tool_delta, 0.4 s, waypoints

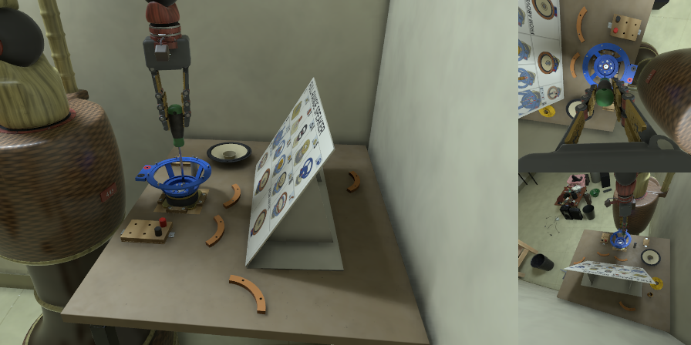R -193 325 829, 0 100 1, -99 0 -13, 31. Camera 539, 0 49 87, 100 1 0

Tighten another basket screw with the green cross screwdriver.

R499499502501500399491
